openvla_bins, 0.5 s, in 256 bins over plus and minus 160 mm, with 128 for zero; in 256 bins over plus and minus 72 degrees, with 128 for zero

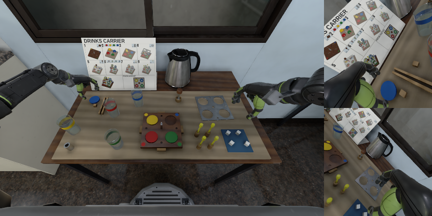R 297 0 472, 0 61 79, -26 -76 59, 60, tips 15 9 124, 24 84 125, 6 84 125, -10 41 66, -22 39 59. L -401 -86 720, 0 62 78, -50 68 -54, 68, tips 15 -5 124, 24 -88 125, 7 -88 125, -10 -40 66, -21 -39 60. Base. Head 0 52. Camera 587, 0 -62 -78

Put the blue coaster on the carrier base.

128 128 128 128 128 128 159 128 128 128 128 128 128 128 128 128 128 128 128 128 128 128 128 137 139 128 128 128 180 128 128 128 128 128 128 128 128 128 128 128 128 128 128 128 128 128 128 128 128
